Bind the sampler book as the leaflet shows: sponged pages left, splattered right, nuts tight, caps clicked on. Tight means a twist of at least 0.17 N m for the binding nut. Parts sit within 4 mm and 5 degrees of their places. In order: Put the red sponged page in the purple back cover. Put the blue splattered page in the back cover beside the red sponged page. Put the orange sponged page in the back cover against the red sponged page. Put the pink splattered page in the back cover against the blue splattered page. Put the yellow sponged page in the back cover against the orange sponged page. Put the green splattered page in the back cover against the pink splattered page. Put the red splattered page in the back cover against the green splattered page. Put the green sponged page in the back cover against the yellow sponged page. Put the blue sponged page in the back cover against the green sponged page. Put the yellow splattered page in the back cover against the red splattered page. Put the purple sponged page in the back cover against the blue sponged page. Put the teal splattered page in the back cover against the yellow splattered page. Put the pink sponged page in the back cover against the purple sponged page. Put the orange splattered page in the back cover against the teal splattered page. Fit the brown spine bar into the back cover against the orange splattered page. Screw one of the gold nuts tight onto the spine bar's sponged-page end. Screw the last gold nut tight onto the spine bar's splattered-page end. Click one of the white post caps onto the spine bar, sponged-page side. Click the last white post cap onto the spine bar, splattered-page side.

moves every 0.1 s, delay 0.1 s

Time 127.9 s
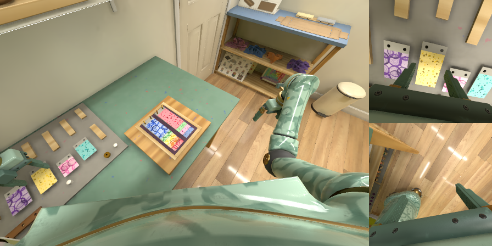C559 R602633336500600500599500511110e577604273 L362624268500600500563500577065e363528207

L500503500
L500506500
L499508500
L499509499
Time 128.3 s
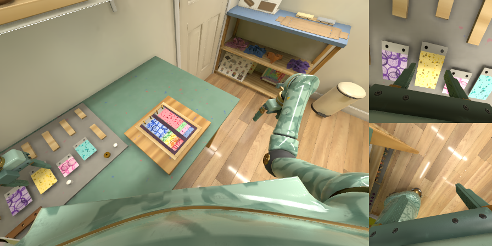C559 R602633336500600500599500511110e577604273 L362626268500600500564500577065e363529208

L500508499
L500507500
L500506500
L500505499
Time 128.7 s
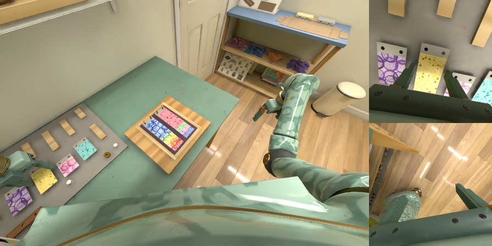C559 R602633336499600500599500511110e577604273 L362629268500600500563500577065e362530210

hold
L500500500
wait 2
L500500500500500500460
L500500500500500500460
